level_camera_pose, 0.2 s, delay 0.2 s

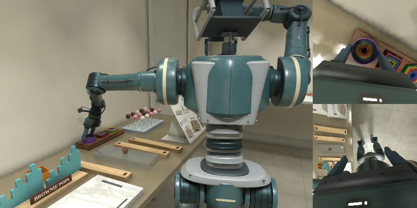R 292 25 1108, 0 100 0, 98 0 -17, 110. L -404 463 1303, -36 93 9, 24 0 97, 77. Base. Camera 527, 0 21 98, 100 2 0
R573506527500600500598500483110 L399616576464593509524500597077 B500500500

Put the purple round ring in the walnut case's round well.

L399619576464593509524500597073
